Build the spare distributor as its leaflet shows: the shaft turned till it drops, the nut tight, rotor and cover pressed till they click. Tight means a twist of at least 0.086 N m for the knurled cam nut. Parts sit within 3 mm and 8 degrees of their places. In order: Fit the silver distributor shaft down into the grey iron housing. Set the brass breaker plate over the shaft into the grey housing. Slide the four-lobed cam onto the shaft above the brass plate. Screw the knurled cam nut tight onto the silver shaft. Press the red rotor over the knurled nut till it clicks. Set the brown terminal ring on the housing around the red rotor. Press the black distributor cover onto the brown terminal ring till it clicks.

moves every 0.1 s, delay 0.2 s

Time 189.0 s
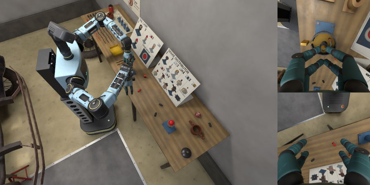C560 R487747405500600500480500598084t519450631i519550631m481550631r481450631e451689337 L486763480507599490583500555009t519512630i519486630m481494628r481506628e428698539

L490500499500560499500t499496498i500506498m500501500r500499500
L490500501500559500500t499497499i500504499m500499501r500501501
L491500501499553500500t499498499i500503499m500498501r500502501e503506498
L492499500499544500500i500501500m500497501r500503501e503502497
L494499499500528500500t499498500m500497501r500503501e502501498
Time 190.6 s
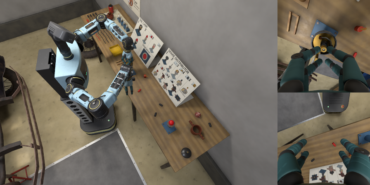C560 R487747404500600500480500598084t519450631i519550631m481550631r481450631e451689337 L481763480494599489586500450015t519515631i519484631m481488630r481512630e430702539

L506500500500449500500t500502500r500505501e498495501
L506500500500449500500e498495501
L505500501500453500500m500498500e499493499
L504499501500461499500e499496500
L502499501500475499500e500497499
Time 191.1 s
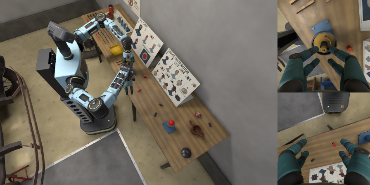C560 R487747405500600500480500598084t519450631i519550631m481550631r481450631e451689337 L484763479502599488599500517024t519520631i519480631m481481631r481519631e429701539

hold
L500499500500496500500
L499499500
hold
Lt500495500i500505500m500506500r500495500
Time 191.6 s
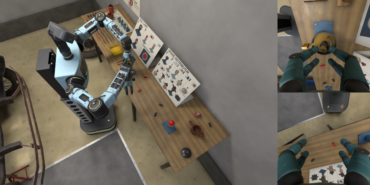C560 R487747404500600500480500598084t519450631i519550631m481550631r481450631e451689337 L486763479506599489590500544024t519520631i519480631m481480631r481519631e428699539

Li500510500m500510500
L499500500t500495500i500504500m500505500r500495500
Lt500495500i500505500m500505500r500495500
Lt500496498i500505498m500505498r500495498
Lt500489495i500517493m500516493r500484493
Lt500483491i500527485m500525486r500475486
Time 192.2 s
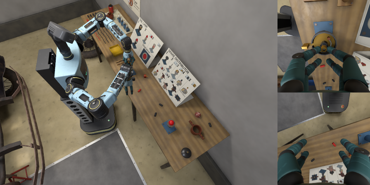C560 R487747404500600500480500598084t519450631i519550631m481550631r481450631e451689337 L486763479506599489590500544013t519515631i519486631m481487631r481514631e428699539

Lt500481490i500530482m500524485r500476485
Li500530482m500522486r500478486
hold
hold
hold
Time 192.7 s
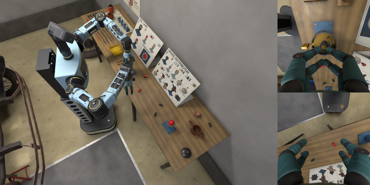C560 R487747404500600500480500598084t519450631i519550631m481550631r481450631e451689337 L486763479506599489590500544008t519512630i519488630m481496628r481506628e428699539

L498499500500503500500
L496499499500516500500
L494499499500533500500
L492499499500551500500e503505498
L490500500500562500500
L490499501500562500500
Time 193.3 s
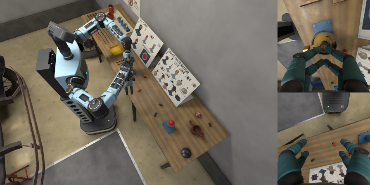C560 R487747404500600500480500598084t519450631i519550631m481550631r481450631e451689337 L485763479504599488596500529008t519512630i519488630m481496628r481506628e428700540

L492500502500551500500
L496500501500522500500
L500500500500493500500e501499499
L502500499500472500500
L503500499500467500500
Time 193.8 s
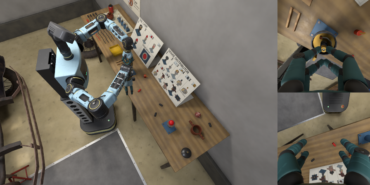C560 R487747404500600500480500598084t519450631i519550631m481550631r481450631e451689337 L482763479494599489590500456008t520512629i519488630m481496628r481506628e430703539

L503500499500475500500
hold
hold
hold
hold
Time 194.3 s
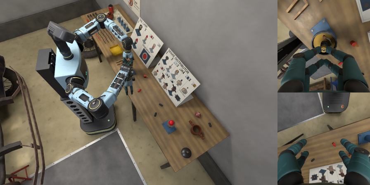C560 R487747404500600500480500598084t519450631i519550631m481550631r481450631e451689337 L483764479498599488599501489008t519512629i519488630m481496628r481506628e429702539

Lt500491496i500517492m500511494r500489494
Lt500501500i500501500m500501500r500501500
Lt500502500i500498500m500498500r500502500
Lt500504500i500496500m500496500r500504500
Lt500510500i500489500m500486501r500512501
Lt500516501i500483500m500481502r500517502
Lt500511501i500487500m500482502r500516502
Li500493500m500488502r500511502
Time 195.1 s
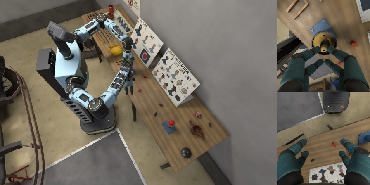C560 R487747404500600500480500598084t519450631i519550631m481550631r481450631e451689337 L483764479498599488599500490018t519518630i519483631m481490628r481511628e429702539

hold
hold
L498494500m500498500r500502500
L498485500e499492499
L498476504500495500500e495488502
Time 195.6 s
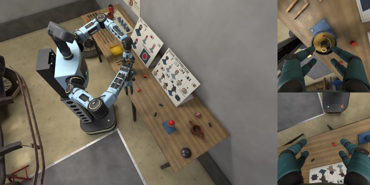C560 R487747404500600500480500598084t519450631i519550631m481550631r481450631e451689337 L483764479498599488599500490041t519528631i519471631m481472631r481527631e429702539

L496470511500485500500e489486507
L493470521499472500500e481487515
L490474531499459500500e474490521
L489480539498450500500e468493525
L488483543498444499500e464494525
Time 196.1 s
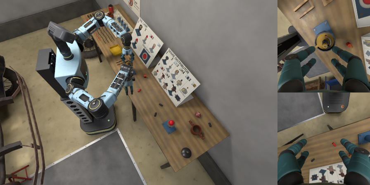C560 R487747404500600500480500598084t519450631i519550631m481550631r481450631e451689337 L482754482501599487600500505041t519528631i519471631m481471631r481529631e426697542

L487485544499442499500
L487486543499441499500
L487489543499441499500
L488492543499441499500
L488495544500441499500e474502511
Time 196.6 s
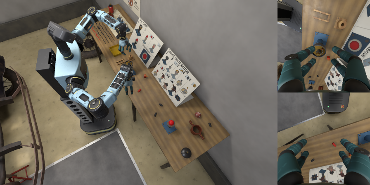C560 R487747405500600500480500598084t519450631i519550631m481550631r481450631e451689337 L478746500512599490565500576041t519528631i519471631m481471631r481529631e410695552

L488497543500440499500e477502509
L488498543501440499500e480502507
L488499543501440498500e484502505
L488500543502441499500
L488501543502441499500
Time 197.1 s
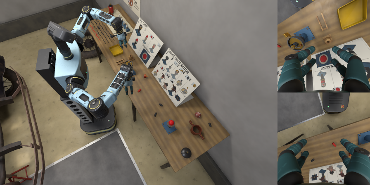C560 R487747405500600500480500598084t519450631i519550631m481550631r481450631e451689337 L473744519519598502482501598041t519528631i519471631m481471631r481529631e398697558

L489502543503441499500
L489504544503440499500
L489507544503440500500
L489509544503440500500e501501500
L489511543503441501500e504500499
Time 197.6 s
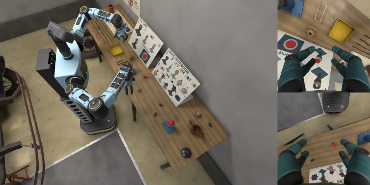C560 R487747405500600500480500598084t519450631i519550631m481550631r481450631e451689337 L469745536512598517417501556041t519528631i519471631m481471631r481529631e393699560

L489511542503443501500e504500499
L490511539503448501500e505501499
L491509535503454501500
L493507527503463501500
L495505519502473501500
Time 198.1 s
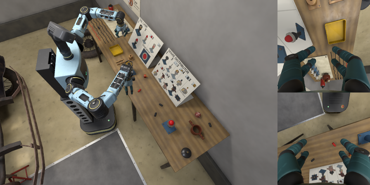C560 R487747405500600500480500598084t519450631i519550631m481550631r481450631e451689337 L464749557491597522406500465041t519528631i519471631m481471631r481529631e393700560

L496503511502484500500
L497501505501492500500
hold
L499499500
hold
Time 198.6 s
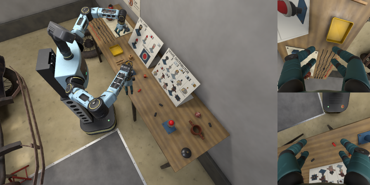C560 R487747405500600500480500598084t519450631i519550631m481550631r481450631e451689337 L462752565482597519427500432041t519528631i519471631m481471631r481529631e395700560

hold
B501498501
B503492504
B506483508
B509473513
B513464517
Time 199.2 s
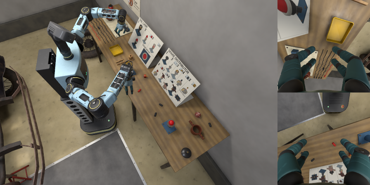C560 R487746405500600500480500598084t519450631i519550631m481550631r481450631e452689336 L461752565482597518428500431041t519528631i519471631m481471631r481529631e395700559

B516456521
B519448524
B521442527
B523438529
B525435532
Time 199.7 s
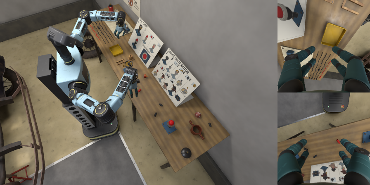C560 R497745396501600499473501596084t519450631i519550631m481550631r481450631e469690323 L461751554482597517433500426041t519528631i519471631m481471631r481529631e400699542

B526435534
B525435533
B524435532
B524437530
B523440529
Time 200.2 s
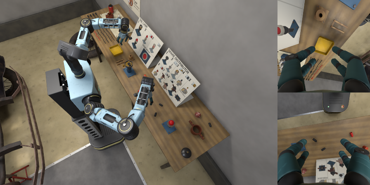C560 R522746378501600500463500593084t519450631i519550631m481550631r481450631e500691302 L468751532480597515441501419041t519528631i519471631m481471631r481529631e407699514

B521445527
B517450524
B515457520
B513464517
B509473513
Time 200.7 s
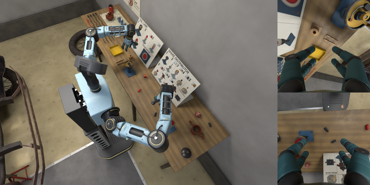C560 R549748367499600500453500589084t519450631i519550631m481550631r481450631e531690290 L480751514477596513450500414041t519528631i519471631m481471631r481529631e414700490

B505484508
B503493504
B503493500
B505483499
B509469499
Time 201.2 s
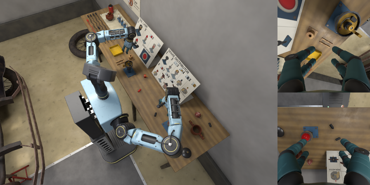C560 R555746363500600500450500586084t519450631i519550631m481550631r481450631e543689286 L480751507477597512453500411041t519528631i519471631m481471631r481529631e414701480

B513456500
B515447500
B517441500
B517439499
B517440499
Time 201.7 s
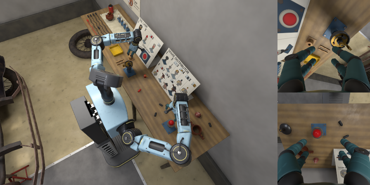C560 R566746354500600500450500586084t519450631i519550631m481550631r481450631e556689273 L491752498477597512453500412041t519528631i519471631m481471631r481529631e429701468

B515446500
B513454500
B510466500
B506479500
hold
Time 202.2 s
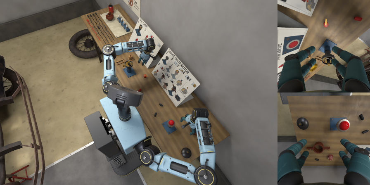C560 R592747329500600500450500587084t519450631i519550631m481550631r481450631e578689252 L516751473477597512453500412041t519528631i519471631m481471631r481529631e451701447

hold
hold
hold
hold
hold
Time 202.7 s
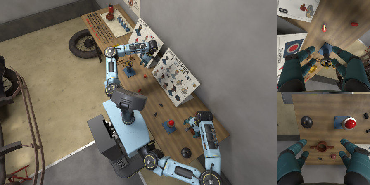C560 R594746326500600500450500587084t519450631i519550631m481550631r481450631e582689248 L519752470477597512453500412041t519528631i519471631m481471631r481529631e455701443

hold
hold
hold
hold
hold
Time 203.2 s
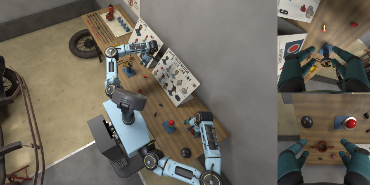C560 R595747326500600500450500587084t519450631i519550631m481550631r481450631e582689248 L520751470477597512453500412041t519528631i519471631m481471631r481529631e455701443

hold
R499501498 L499508497
L499518497
L500533497
L500544496
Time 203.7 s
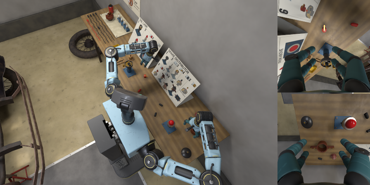C560 R595746326500600500450500587084t519450631i519550631m481550631r481450631e582689248 L520751470477597512453500412041t519528631i519471631m481471631r481529631e455701443

L501552496
L500555496
L498550497e519506502
L496542497e519505502
L496531499
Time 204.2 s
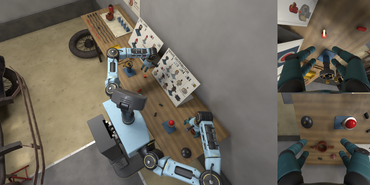C560 R595747326500600500450500587084t519450631i519550631m481550631r481450631e582689248 L521770469476596512453500412041t519528631i519471631m481471631r481529631e457706444

L495522499
L496513499
L497506499
hold
hold
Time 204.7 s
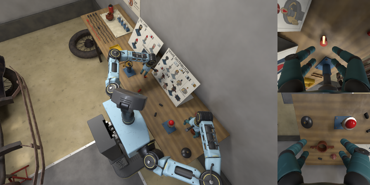C560 R595747326500600500450500587084t519450631i519550631m481550631r481450631e582689248 L520784469477597512453500412041t519528631i519471631m481471631r481529631e458708444

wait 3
L498500498
hold
hold
L497507499
L495514500500501500500
L494520501
L494522501e514512502
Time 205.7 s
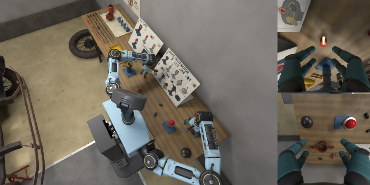C560 R595747326500600500450500587084t519450631i519550631m481550631r481450631e582689248 L520785469477597512453500412041t519528631i519471631m481471631r481529631e458708444

L495521500501501500500e515511501
L495517499
L496511500
L497504499
hold
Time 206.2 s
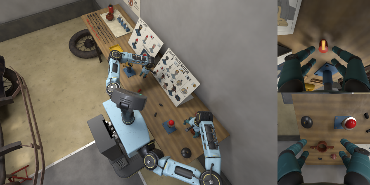C560 R595747326500600500450500587084t519450631i519550631m481550631r481450631e582689248 L518794470477596513452500412041t519528631i519471631m481471631r481529631e459712444

hold
hold
R501504500500505500500 Lt500489500i500512500m500512500r500488500
R505508502500512500500
R510513505500521500500 Lt500488500i500512500m500512500r500488500
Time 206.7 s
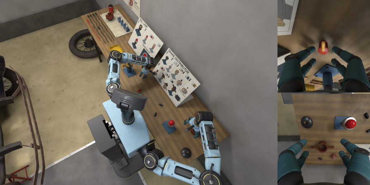C560 R595747326500600500450500587084t519450631i519550631m481550631r481450631e582689248 L518795470477597513452500412041t519528631i519471631m481471631r481529631e458712444

R514517508500528500500 Lt500494500i500506500m500506500r500494500
R518522511500537500500e510503525 Lt500493497i500513495m500512495r500488495
R522527513500545499500e510502529 Lt500483492i500528486m500525487r500475487
R525530514500550499500e510503531 Lt500474485i500540473m500535476r500465476
R526532515501553499500e511507534 Li500539474m500527481r500473481
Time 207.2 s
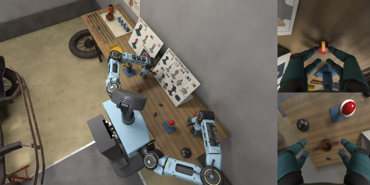C560 R601753330499600499486501599084t519450631i519550631m481550631r481450631e584690252 L518794470477597513452501412019t519517631i519482631m481489629r481511629e458712444

R527532515501554499500e511510535 Lt500473485i500541473m500526481r500474481
R526532515501554499500e510512537 Lt500474486m500526482
R524530513500549499500e509514536
R521527511501543498500e507513532
R516527507501532498500
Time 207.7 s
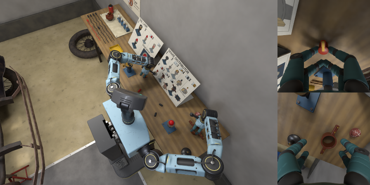C560 R613767337499600499561501579084t519450631i519550631m481550631r481450631e587691263 L518795470477597513452501412017t519515630i519483631m481495626r481505626e458712444

R511528502501522499500 L498499498
R506526498 L498491498
R503521496 L498481499
R500513496501501499500 L495468501500502500500
R499506497 L489457503500504500500
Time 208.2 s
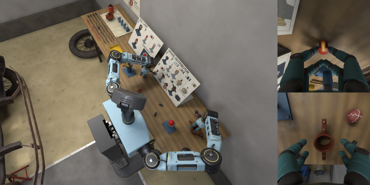C560 R619778339499600499586501550084t519450631i519550631m481550631r481450631e589696271 L518793470477597513452501412017t519515630i519483631m481495626r481505626e458712444

L481447506500507500500
L473442510500510501500
L465441514500513501500
L458444517500516501500
L451450520500519501500
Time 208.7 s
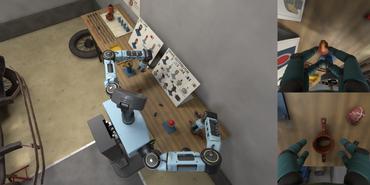C560 R619781339500600500587500550084t519450631i519550631m481550631r481450631e590697270 L512773473480597515444501417017t519515630i519483631m481495626r481505626e448710443

L445457523500521502500
L442464524500522502500
L445470523500522502500
L456484518500518501500
L470498511501512501500e495506496
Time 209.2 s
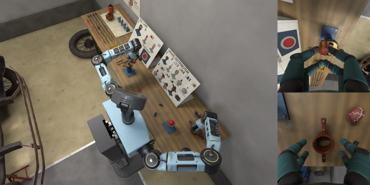C560 R619780339500600500587500550084t519450631i519550631m481550631r481450631e590697270 L491753483485597521422501437017t519515630i519483631m481495626r481505626e431715436

L484510505e502503501
L494515501e506500504
L498512499e507497505
hold
hold
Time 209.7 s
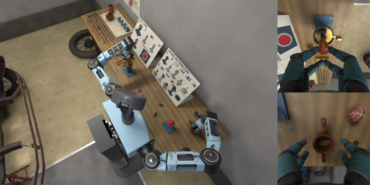C560 R619780339500600500587500550084t519450631i519550631m481550631r481450631e590697271 L481753488487596523414501449017t519515630i519483631m481495626r481505626e424720431

hold
hold
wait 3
R499501496 L500500498
hold
hold
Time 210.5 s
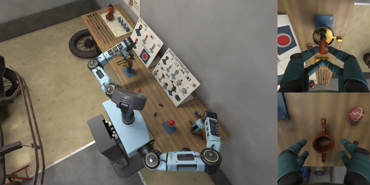C560 R619780339500600500587500550084t519450631i519550631m481550631r481450631e590697271 L481754488487596523414501449017t519515630i519483631m481495626r481505626e423720431

Lt500475487i500541472
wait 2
L499506497501502499500
L499512497502504499500
L499515497
L499514498501502499500
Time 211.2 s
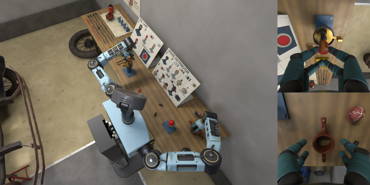C560 R619781339500600500587500550084t519450631i519550631m481550631r481450631e590697270 L481754488487596523414501449017t519515630i519483631m481495626r481505626e423720431

L499513498
L499513498
L499511498
L499509498
L499508498
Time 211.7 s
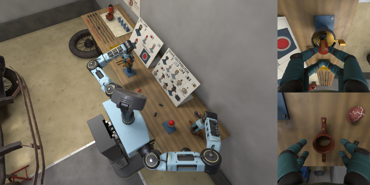C560 R619781339500600500587500550084t519450631i519550631m481550631r481450631e590697270 L481761487489596525413503452017t519515630i519483631m481495626r481505626e422722429

L499510499
L499512499
L498514499
Lt500474486i500541473
L498513499
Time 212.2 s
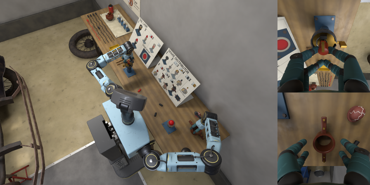C560 R619781338500600500587500550084t519450631i519550631m481550631r481450631e590697270 L481763487490596526413503452016t519515629i519483631m481495626r481505626e421722429

hold
hold
hold
R499509500499500500500 L499506499t500487495i500524490m500514492r500486492
R500517500e504520510 L499501498t500500501i500501500m500501500r500501500
R500523499 L499501498t500502500i500498500m500498500r500502500
